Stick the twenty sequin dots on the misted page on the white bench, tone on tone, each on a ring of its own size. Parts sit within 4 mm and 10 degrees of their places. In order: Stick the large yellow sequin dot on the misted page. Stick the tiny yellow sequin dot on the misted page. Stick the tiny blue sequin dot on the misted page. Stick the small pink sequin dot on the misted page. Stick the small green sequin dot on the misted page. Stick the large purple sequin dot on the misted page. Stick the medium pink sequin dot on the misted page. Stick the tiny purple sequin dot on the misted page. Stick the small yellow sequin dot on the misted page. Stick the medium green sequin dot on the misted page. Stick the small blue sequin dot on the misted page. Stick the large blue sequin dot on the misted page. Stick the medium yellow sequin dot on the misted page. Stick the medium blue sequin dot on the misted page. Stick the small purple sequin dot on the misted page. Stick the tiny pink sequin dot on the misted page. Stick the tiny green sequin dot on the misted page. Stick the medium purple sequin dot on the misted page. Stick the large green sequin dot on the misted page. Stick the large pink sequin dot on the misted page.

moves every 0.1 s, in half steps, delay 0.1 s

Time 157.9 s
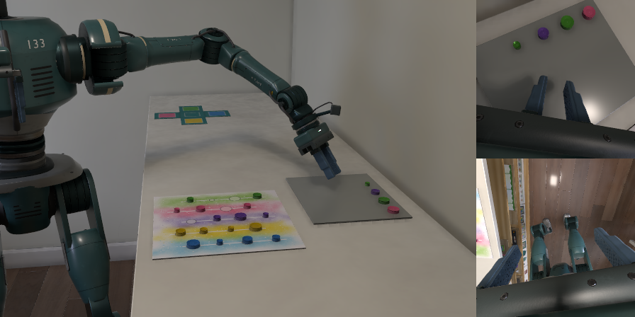C519 R388562469499600500410499456110e319516445 L563618553549582470448500414026e482544616

L591506533500466500500
L580506529500470498500
L558508521502478498500
L538508512502486500500
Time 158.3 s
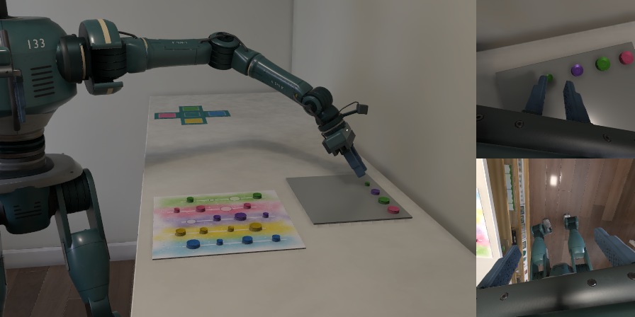C519 R388562469499600500410499456110e319516445 L579619559554582481468500405026e489546604

L519506507500492500500
hold
hold
hold
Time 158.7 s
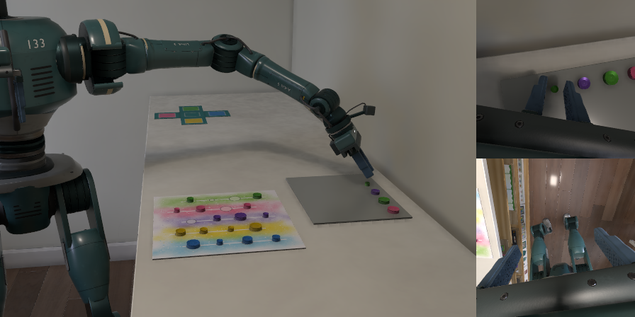C519 R388562469499600500410499456110e319516445 L585620561555582485475500403026e491547599

L499516496
L501528494
L501528496
L500520500
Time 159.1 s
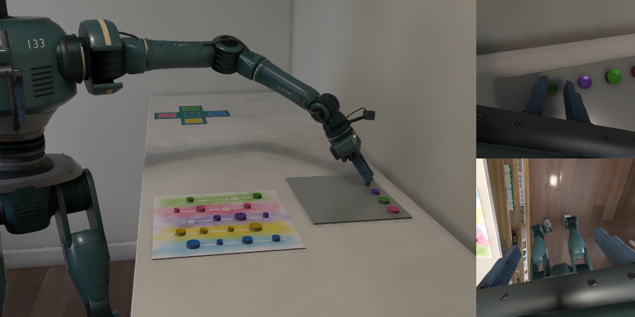C519 R388562469499600500410499456110e319516445 L585624560555582485475500403026e492548598

L500510500
hold
hold
L500500500500500500494
hold
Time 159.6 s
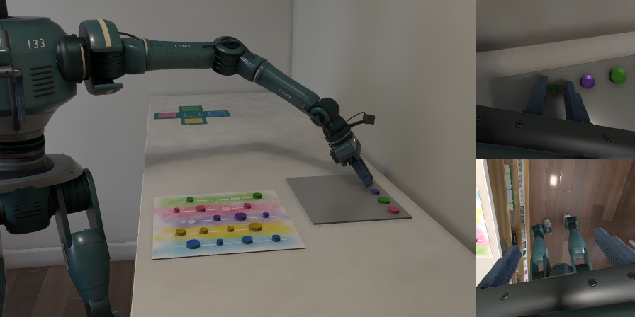C519 R388562469499600500410499456110e319516445 L585626560555582485475500403026e493548597

hold
hold
L500502500500500500488
hold
